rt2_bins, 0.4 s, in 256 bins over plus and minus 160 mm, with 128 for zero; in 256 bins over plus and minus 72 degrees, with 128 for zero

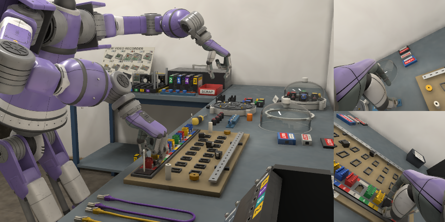R 438 -170 40, -2 3 -100, 100 -1 -2, 13, tips 15 26 124, 15 64 125, 7 45 63, -10 42 56. L 516 319 219, 0 0 -100, -97 -25 0, 19, tips 15 -23 125, 15 -70 125, 6 -43 74, -10 -40 66. Base. Camera 797 -1075 384, -32 92 -21, 94 33 0

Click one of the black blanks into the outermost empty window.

0 128 128 128 128 128 128 207 128 127 128 128 131 128 128 127 132 128 127 132 128 128 128 128 128 128 204 128 128 128 128 128 128 128 128 128 128 128 128 128 128 128
